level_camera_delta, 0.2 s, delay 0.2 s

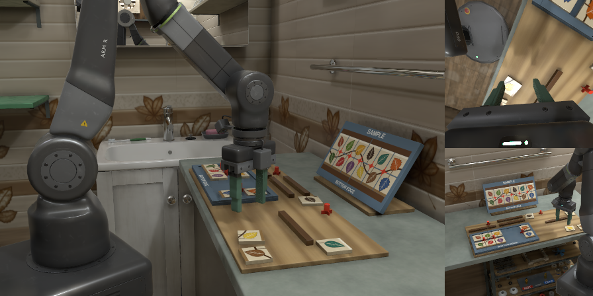R 52 292 806, 0 100 1, 73 0 68, 60. Base. Camera 1215, 0 22 98, 100 1 0

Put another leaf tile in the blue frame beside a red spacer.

R504514399499552500500 B500500500
